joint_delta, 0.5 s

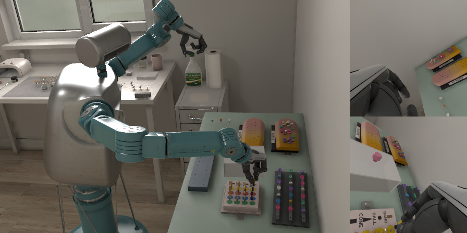R joints -45 113 52 77 124 -45 -32, 626 -441 71, 5 3 -100, 88 47 6, 0, tips 15 34 125, 16 53 126, 6 44 71. L joints 129 21 -60 96 78 -115 69, 515 83 336, 0 0 -100, -100 0 0, 7, tips 18 -31 106, 18 -63 108, 7 -43 74. Torso joints 150. Base. Camera 338 -1524 879, 4 89 -45, 99 -9 -9

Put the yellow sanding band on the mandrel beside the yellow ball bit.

R497500500501501503499501t501505499i500500499m500500501 Lt500500500i501500500m500500500 B500500500
